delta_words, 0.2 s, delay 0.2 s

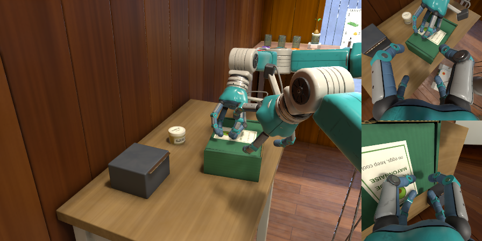R 117 390 746, -27 81 -53, -87 -43 -22, 38, tips 0 -25 122, 26 0 123, 0 26 123, -25 0 123. L 161 302 594, -23 67 71, 53 -53 67, 90, tips 0 52 123, 52 0 123, 0 -51 124, -52 0 123. Base. Camera 486, -1 42 91, 100 2 0

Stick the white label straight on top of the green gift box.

R right 35 near 8 tipaway 0 open 3t500497501i500500500m500500500r498500501 L away 1 open 1t500500500i500500500m500500500r500500501 B500500500
